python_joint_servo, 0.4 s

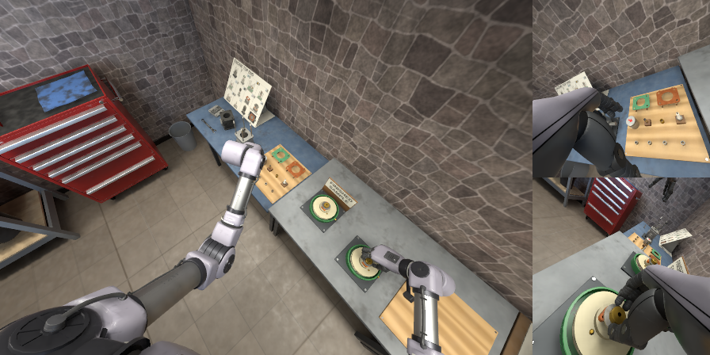R joints 2 29 89 62 -77 -69, 423 -364 77, 0 -2 -100, 43 90 -2, 29, tips 15 25 124, 22 69 125, 5 69 125, -11 40 66, -27 38 59. L joints 25 -8 92 -8 -79 0, 605 223 242, 0 0 -100, -100 0 0, 96, tips 15 12 123, 26 -105 124, 5 -106 125, -16 -106 122, -40 -102 103. Torso joints 790. Base. Camera 221 23 897, 45 17 -88, 36 -93 0
right.servo_j([0.040, 0.511, 1.559, 1.087, -1.342, -1.196])
right.gripper.move(0.029)
right.move_thumb(0.015, 0.025, 0.124)
right.move_index(0.022, 0.069, 0.125)
right.move_middle(0.005, 0.069, 0.125)
right.move_ring(-0.011, 0.040, 0.066)
right.move_little(-0.027, 0.038, 0.059)
left.servo_j([0.434, -0.132, 1.598, -0.132, -1.385, -0.004])
left.gripper.move(0.096)
left.move_thumb(0.015, 0.012, 0.123)
left.move_index(0.026, -0.105, 0.124)
left.move_middle(0.005, -0.106, 0.125)
left.move_ring(-0.016, -0.106, 0.122)
left.move_little(-0.040, -0.102, 0.103)
torso.move(0.790)
base.move(0.000, 0.000, 0.000)

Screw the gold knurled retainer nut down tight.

right.servo_j([0.364, 0.375, 1.184, 0.921, -1.897, -2.023])
right.move_ring(-0.012, 0.040, 0.065)
left.servo_j([0.433, -0.131, 1.599, -0.130, -1.386, -0.004])
